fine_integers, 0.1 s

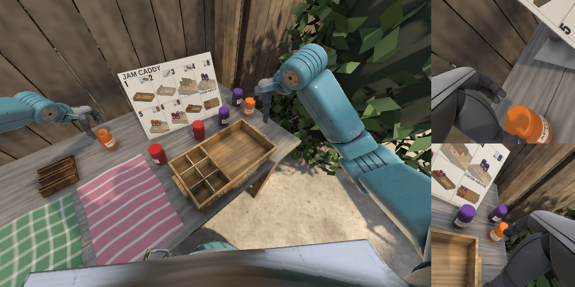R 544 -200 1033, 0 0 -100, 100 0 0, 96, tips 15 -12 123, 21 106 124, 4 106 125. L 603 446 921, 0 0 -100, -99 -13 0, 72, tips 15 -3 125, 21 -91 125, 5 -90 125. Base. Camera 129 -6 1394, 60 -5 -80, -8 -100 0
54419,-20026,103284,22206,22220,-6,9600,1502,-1200,12308,2122,10562,12426,404,10631,12533,60343,44581,92127,-23613,20693,39,7209,1463,-315,12486,2139,-9051,12513,454,-8998,12540,0,0,0

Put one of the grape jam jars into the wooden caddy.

54420,-20022,103279,22206,22220,-8,9600,1500,-1198,12309,2123,10560,12426,403,10630,12534,60281,44583,91875,-23610,20687,45,7211,1471,-325,12488,2130,-8978,12596,458,-9018,12541,15,4,2
